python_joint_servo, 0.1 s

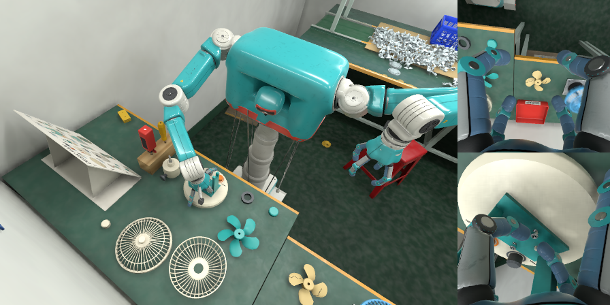R joints 68 18 -72 64 84 -89 147, 446 -62 41, -27 -1 -96, 1 -100 1, 16, tips 0 -15 111, 89 0 115, 0 15 111, -91 0 113. L joints 44 118 -20 131 126 -92 1, 262 397 367, -1 0 -100, -79 61 0, 72, tips 0 42 123, 43 0 123, 0 -43 123, -43 0 123. Torso joints 491. Base. Camera 833 255 901, -55 -31 -78, -57 82 8
right.servo_j([1.190, 0.309, -1.263, 1.119, 1.471, -1.550, 2.563])
right.gripper.move(0.016)
right.move_thumb(0.000, -0.015, 0.111)
right.move_index(0.089, 0.000, 0.115)
right.move_middle(0.000, 0.015, 0.111)
right.move_ring(-0.091, 0.000, 0.113)
left.servo_j([0.764, 2.059, -0.351, 2.278, 2.193, -1.602, 0.021])
left.gripper.move(0.072)
left.move_thumb(0.000, 0.042, 0.123)
left.move_index(0.043, 0.000, 0.123)
left.move_middle(0.000, -0.043, 0.123)
left.move_ring(-0.043, 0.000, 0.123)
torso.move(0.491)
base.move(0.000, 0.000, 0.000)

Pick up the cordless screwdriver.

right.servo_j([1.246, 0.329, -1.244, 1.128, 1.515, -1.594, 2.567])
right.move_thumb(0.000, -0.014, 0.111)
right.move_index(0.093, 0.000, 0.112)
right.move_ring(-0.095, 0.000, 0.110)
left.servo_j([0.765, 2.058, -0.349, 2.277, 2.194, -1.604, 0.022])
left.gripper.move(0.071)
left.move_thumb(0.000, 0.043, 0.123)
left.move_index(0.042, 0.000, 0.123)
left.move_middle(0.000, -0.042, 0.123)
left.move_ring(-0.042, 0.000, 0.123)
